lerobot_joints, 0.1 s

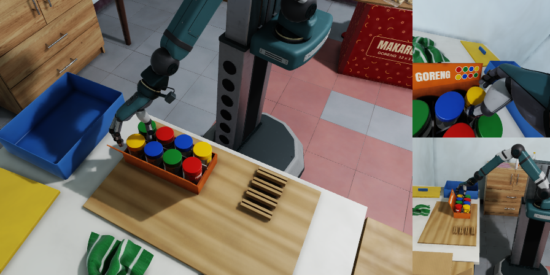R joints 105 38 97 1 27, -80 -643 890, 23 -22 -95, -59 -80 4, 64, tips 15 7 125, 21 87 126, 4 87 126. Torso joints 578. Base. Camera 429 -975 1632, -37 49 -79, 79 61 0
{"j1.pos": 104.8, "j2.pos": 38.2, "j3.pos": 97.3, "j4.pos": 1.3, "j5.pos": 27.5, "grip.pos": 67, "thumb_x.pos": 15.5, "thumb_y.pos": 7.3, "thumb_z.pos": 124.7, "index_x.pos": 21.1, "index_y.pos": 86.8, "index_z.pos": 126.0, "middle_x.pos": 3.7, "middle_y.pos": 86.5, "middle_z.pos": 125.7, "t1.pos": 577.6, "forward.pos": 0.0, "left.pos": 0.0, "turn_left.pos": 0.0}

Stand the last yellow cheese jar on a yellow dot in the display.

{"j1.pos": 104.8, "j2.pos": 33.6, "j3.pos": 98.6, "j4.pos": 4.7, "j5.pos": 27.5, "grip.pos": 83, "thumb_x.pos": 14.7, "thumb_y.pos": -0.2, "thumb_z.pos": 124.7, "index_x.pos": 21.1, "index_y.pos": 94.0, "index_z.pos": 125.9, "middle_x.pos": 3.7, "middle_y.pos": 94.8, "middle_z.pos": 125.6, "t1.pos": 577.6, "forward.pos": 0.0, "left.pos": 0.0, "turn_left.pos": 0.0}
